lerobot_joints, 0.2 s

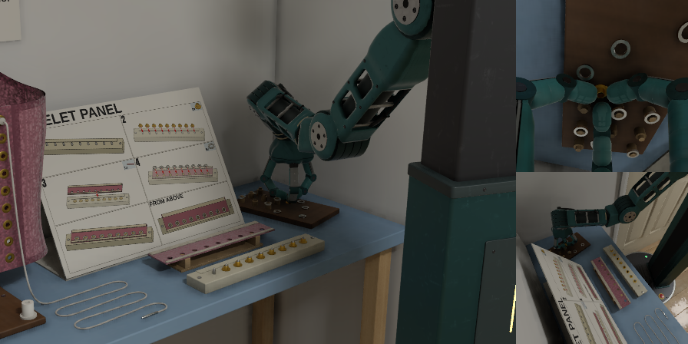R joints -8 35 64 -39 -93 -101, 582 -3 768, 0 0 -100, -25 97 0, 12, tips 0 -14 136, 12 7 136, -12 7 136. Torso joints 617. Base. Camera -1028 729 1391, 88 -36 -30, -37 -93 3
{"j1.pos": -7.6, "j2.pos": 35.2, "j3.pos": 63.7, "j4.pos": -39.5, "j5.pos": -92.5, "j6.pos": -101.3, "grip.pos": 8, "thumb_x.pos": 0.0, "thumb_y.pos": -14.4, "thumb_z.pos": 136.1, "index_x.pos": 12.4, "index_y.pos": 7.1, "index_z.pos": 136.3, "middle_x.pos": -12.1, "middle_y.pos": 7.0, "middle_z.pos": 136.3, "t1.pos": 616.9, "forward.pos": 0.0, "left.pos": 0.0, "turn_left.pos": 0.0}

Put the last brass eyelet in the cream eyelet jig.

{"j1.pos": -7.6, "j2.pos": 35.1, "j3.pos": 63.2, "j4.pos": -39.5, "j5.pos": -92.0, "j6.pos": -100.9, "grip.pos": 8, "thumb_x.pos": 0.0, "thumb_y.pos": -14.4, "thumb_z.pos": 136.1, "index_x.pos": 12.4, "index_y.pos": 7.4, "index_z.pos": 136.3, "middle_x.pos": -12.1, "middle_y.pos": 7.3, "middle_z.pos": 136.2, "t1.pos": 616.9, "forward.pos": -0.1, "left.pos": 0.0, "turn_left.pos": 0.0}
